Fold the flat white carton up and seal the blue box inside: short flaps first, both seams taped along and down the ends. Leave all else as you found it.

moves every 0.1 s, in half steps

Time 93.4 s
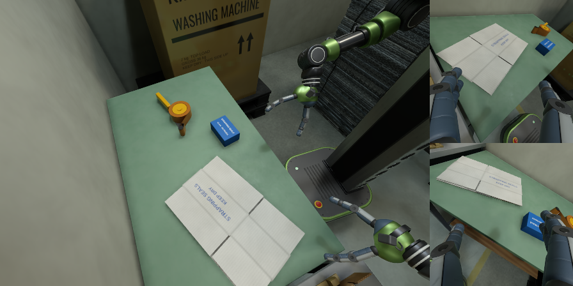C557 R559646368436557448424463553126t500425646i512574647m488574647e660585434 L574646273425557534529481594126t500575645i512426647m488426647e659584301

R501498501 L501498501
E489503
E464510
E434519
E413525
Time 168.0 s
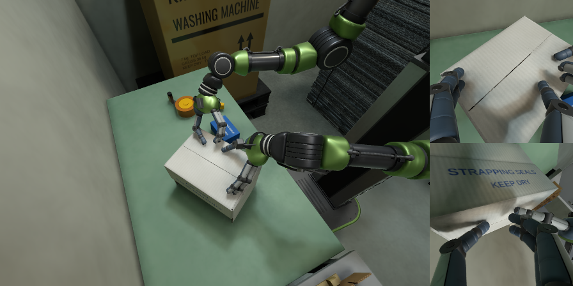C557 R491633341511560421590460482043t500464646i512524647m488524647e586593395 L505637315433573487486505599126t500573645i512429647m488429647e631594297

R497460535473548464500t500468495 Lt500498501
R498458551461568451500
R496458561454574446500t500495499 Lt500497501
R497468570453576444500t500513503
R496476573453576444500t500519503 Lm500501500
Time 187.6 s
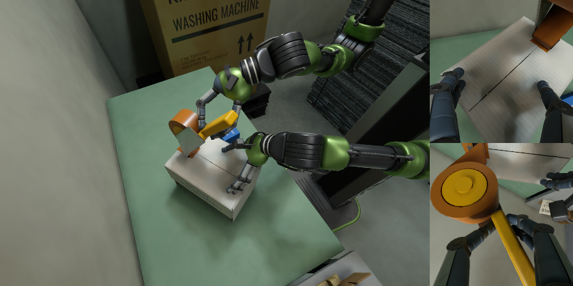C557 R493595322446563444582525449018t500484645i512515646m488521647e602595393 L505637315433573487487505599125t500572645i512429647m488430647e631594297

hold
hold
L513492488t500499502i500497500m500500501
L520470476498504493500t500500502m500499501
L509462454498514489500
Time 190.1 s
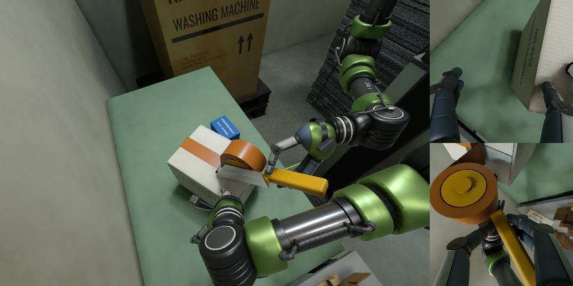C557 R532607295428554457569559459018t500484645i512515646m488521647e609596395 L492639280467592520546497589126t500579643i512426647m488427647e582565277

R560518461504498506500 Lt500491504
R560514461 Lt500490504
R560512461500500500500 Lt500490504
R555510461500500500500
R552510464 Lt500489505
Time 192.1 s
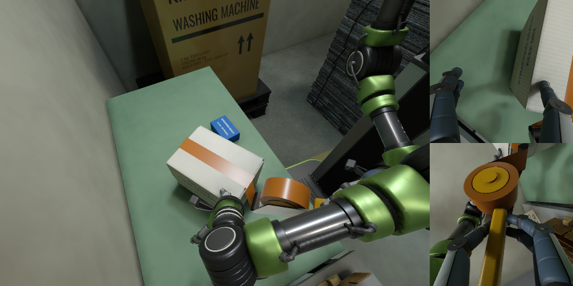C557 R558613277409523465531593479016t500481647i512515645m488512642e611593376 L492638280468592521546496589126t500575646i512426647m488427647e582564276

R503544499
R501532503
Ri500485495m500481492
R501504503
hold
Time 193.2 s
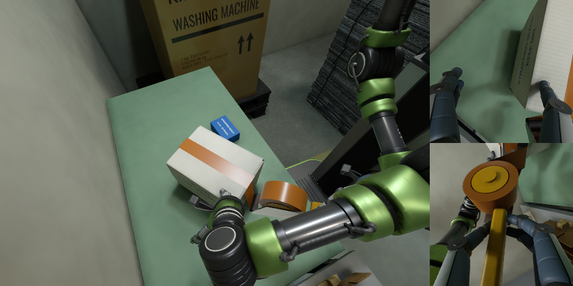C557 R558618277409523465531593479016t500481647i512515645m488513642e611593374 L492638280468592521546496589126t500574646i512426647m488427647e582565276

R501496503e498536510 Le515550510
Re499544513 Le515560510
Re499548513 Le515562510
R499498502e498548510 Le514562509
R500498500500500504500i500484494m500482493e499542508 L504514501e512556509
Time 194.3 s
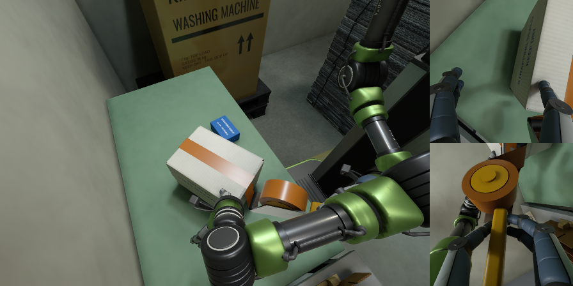C557 R558618277409522465530593479016t500482647i512516646m488514643e611605377 L492638280467592521546497589126t500574646i512426647m488427647e584579277

R507504515502510505500t500529484m500482493 L501514503491504501500
R511506528505518508500 L500514504490506498500
R504502534507520511500 L498514506490510498500
R495494530508516512500 L498514506489510496500
R492490521510510519500 L496514505489512496500
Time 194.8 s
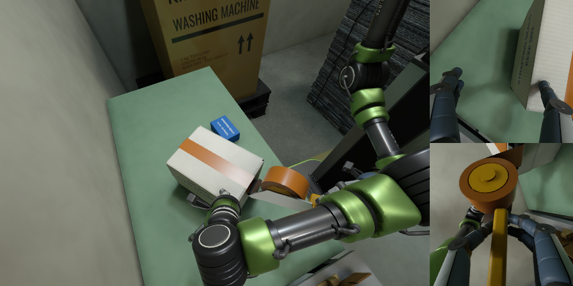C557 R558619282405518475523595479016t500483646i512517646m488515644e611605376 L491638281471593521551497586126t500574646i512426647m488427647e581576277

R494490511513506527500 L498514506489512496500
R499492504515504534500i500481493 L498514506490510498500
R500494500516502536500 L499514504490510498500
R499498502516502536500i500478493m500482494
R499500504516502532500 Lt500492503
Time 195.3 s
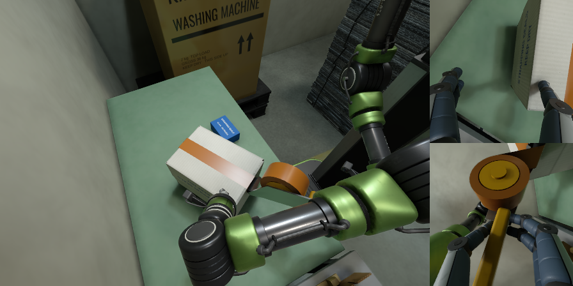C557 R558617283402501479504599487018t500483646i512520646m488514644e611604374 L490638281475595521556496583126t500574646i512426647m488427647e576570277

R497500503512502524500 L504514501
hold
Ri500475491m500484494
hold
hold
R495510507503502508500
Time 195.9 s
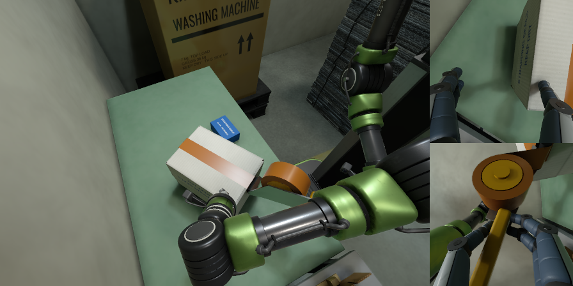C557 R558617282402494479496599491019t500482646i512521646m488514644e610604372 L490638281475595521556496583126t500574646i512426647m488427647e576569277

R496520509505502508500
R496528509 Lt500493503
R495530509
R495530507
R495532509504502506500
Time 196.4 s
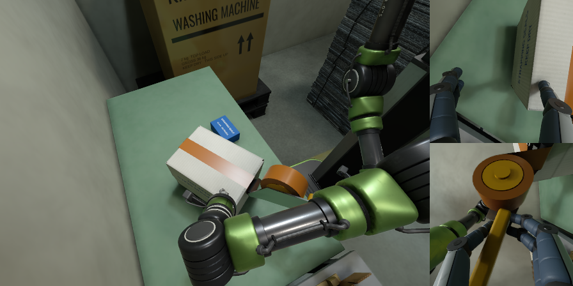C557 R558623283402493479495599491019t500482646i512521646m488514644e611603369 L490638281475595521556496583126t500574646i512426647m488427647e576569277

R495532509
R495530509
R495520507m500485495
R495512507
hold
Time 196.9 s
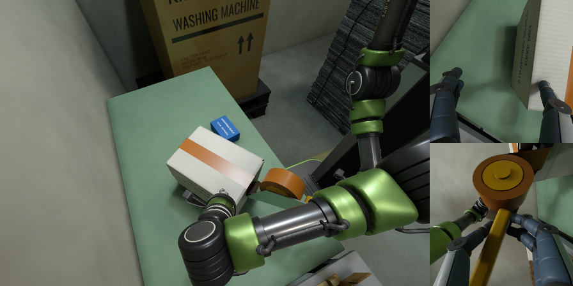C557 R559627283402493479495599491019t500482646i512521646m488514644e611602366 L490638281475595521556496583126t500574646i512426647m488427647e576569277

hold
hold
R489496500508498497500 Lt500493502
R483490494509494486500
R477480498506494479500
R474470507497496475500
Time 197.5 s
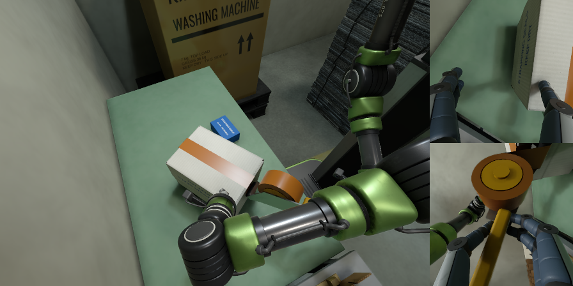C557 R557627282403501477503600493019t500482646i512521646m488514645e610603370 L490638281475595521556496583126t500574645i512426647m488427647e576569277

R472462517489498472500t500530484m500485495
R471456521485498473500
R469454525483498472500
R467456526480498473500
R464460527480498473500
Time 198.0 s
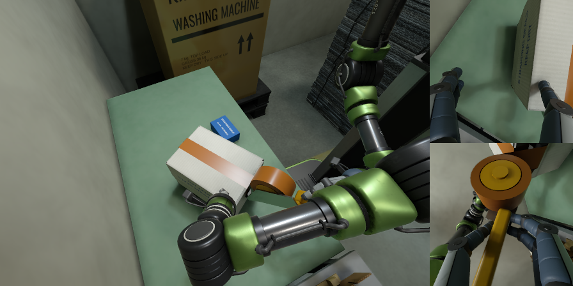C557 R550619286406521475526595482018t500483646i512521646m488515645e610606381 L490638281476595521556496583126t500574645i512426647m488427647e576569277

R466462528482498474500 Lt500494503
R469466525482500474500
R478472519485500477500
R499484504489498483500
R522496487495498490500i500473490
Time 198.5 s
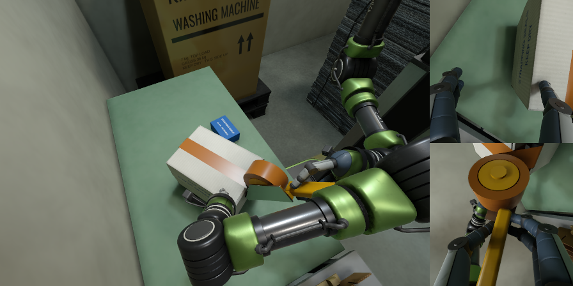C557 R545613290411535470544585470018t500484645i512522647m488516646e609607387 L490638281476595521556496583126t500575645i512426647m488427647e576569277

R537504476501498498500
R543510471505498504500t500527485i500472489m500482493 Lt500492503
R543512471507498509500
R542512473508500512500
R539512476508500512500
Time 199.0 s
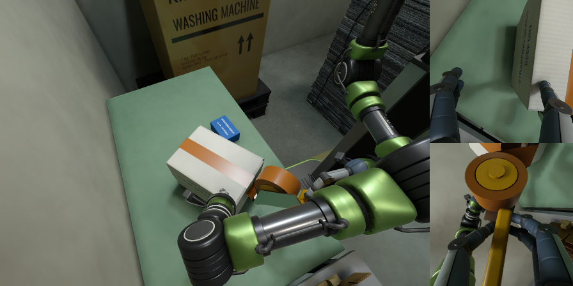C557 R552615285412535470544586472017t500485645i512522647m488516646e610606382 L490638281476595521556496583126t500575645i512426647m488427647e576569277

R534512479508500512500
R523508485
Lt500492503
hold
hold
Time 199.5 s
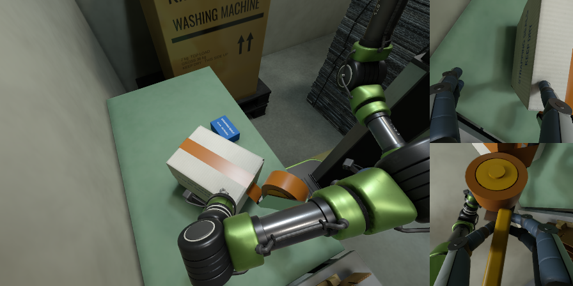C557 R557617281410532471539589476017t500485645i512522647m488516646e611606379 L490638281476595521556496583126t500575646i512426647m488427647e576569277

hold
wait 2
R503498503
hold
hold
R501498503t500526486 Lt500491503
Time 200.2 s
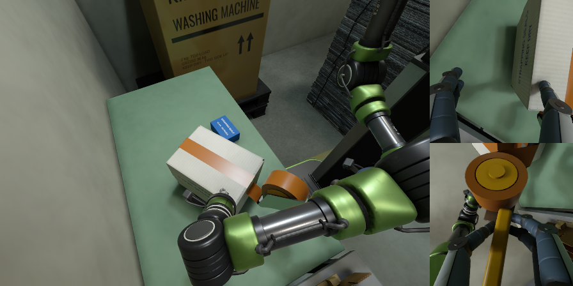C557 R557617281410532471539589476017t500485645i512522647m488516646e611606379 L490638281476595521556496583126t500575646i512426647m488427647e576569277

hold
hold
R491494514500496500500
R479490526499492497500
R469486537497490497500
R465484540497490497500
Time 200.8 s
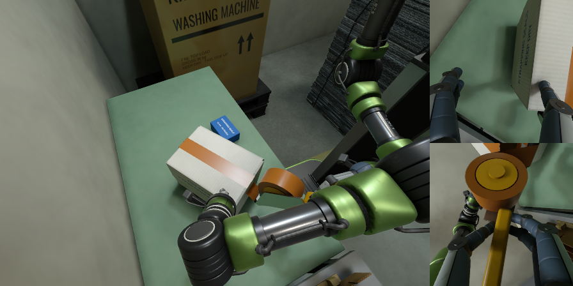C557 R554616284411533468542588476017t500485645i512522647m488516646e610607384 L490638281476595521556496583126t500575645i512426647m488427647e576569277

R462484539496494499500
R459482534496498500500
R456480530494500500500
R457478529494502498500
R460478527494502493500 Lt500492503
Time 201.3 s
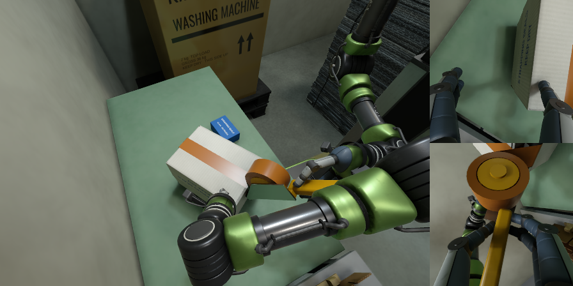C557 R546613291413534464545585473018t500485645i512523647m488516646e609608393 L490638281476595521556496583126t500574646i512426647m488427647e576569277

R461480528495504492500t500526486i500470488
R460482527493504491500
R463484524493502491500i500472489m500484494
R471492521496502494500
R482498514501500498500
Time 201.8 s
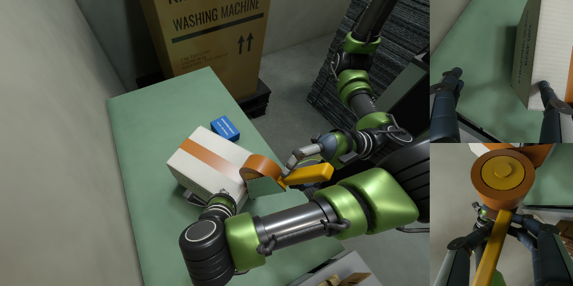C557 R539608295416539462552578466019t500483645i512523646m488515645e609608395 L490638281475595521556496583126t500574646i512426647m488427647e576569277

Lt500493503
R493506508
hold
hold
R507506503504498501500 L504512501t500496502i500501501m500501501
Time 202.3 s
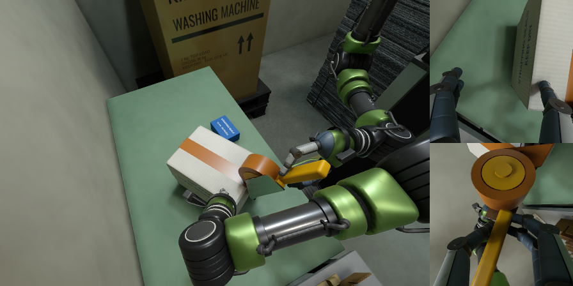C557 R539608295417541462554577466019t500483645i512523646m488515645e609608395 L490638281475595521556496583126t500575646i512426647m488427647e576569277

R524508498501494496500 L504506501t500490503i500507502m500507502
R541504505498490489500t500528485i500471490m500486495 L504492501t500482505i500513504m500513504
R554498516496486483500 L504474501t500475506i500517504m500517504
R561484536494486481500m500484494 L504456500t500478505i500513503m500513503
R561472553490492481500 L509448499496498505500t500487502i500507501m500507501
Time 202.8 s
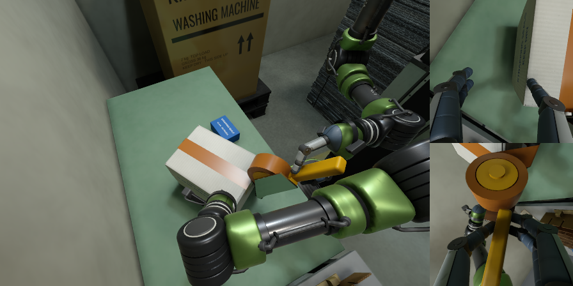C557 R547608298425548454565569468018t500485645i512522647m488516646e610608401 L490634281475595519556498583092t500553651i512443651m488444651e577572277

R538460557470510478500 L526452493503494514500t500517495i500487496m500487496
R510456553447528471500 L544468485510488523500i500485495m500485495
R483458549430542465500 L563482475518486532500
R466462551421546459500 L572490469521486534500
R455468562419548461500 L577494467521488534500
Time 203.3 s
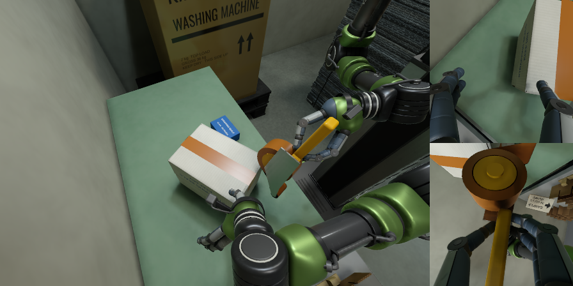C557 R547600309426546450566531431017t500485644i512522647m488516646e611608406 L500628277457587524549500587125t500571646i512429647m488430647e594587277

R449474573418548462500t500525487i500471488m500482493 L573498466520490533500
R446480591418550467500 L567502465516494530500
R443484605419554471500 L557508464513498527500
R443490622423560477500 L545514459511502521500
R445498633428566481500 L535520458508504518500
